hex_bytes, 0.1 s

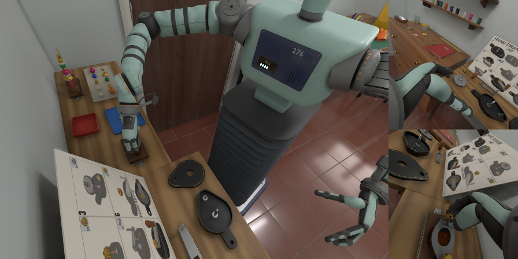R -156 535 375, 0 100 0, -1 0 -100, 10, tips 13 27 104, 21 48 106, 5 51 105. L 341 447 142, -88 45 12, 4 -19 98, 81, tips 13 10 103, 18 -89 104, 3 -89 105. Base. Camera 601, 6 76 65, 100 -8 0

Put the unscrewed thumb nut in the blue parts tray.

8078077EA800800800FFF80080080080380980F800800800800800800800800800000800800800800800800800800800800800800
